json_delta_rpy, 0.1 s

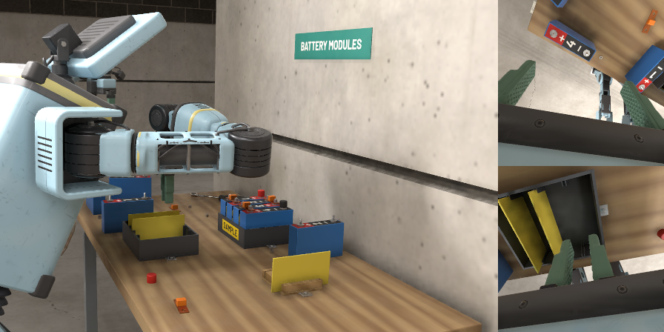R 342 -122 153, 0 0 -100, -30 -95 0, 21. L 426 385 321, 0 0 -100, 0 -100 0, 110. Base. Camera -476 -1334 495, 66 73 -17, 74 -67 3

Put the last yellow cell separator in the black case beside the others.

{"right": {"position": {"x": 4.1, "y": -28.1, "z": -0.3}}}
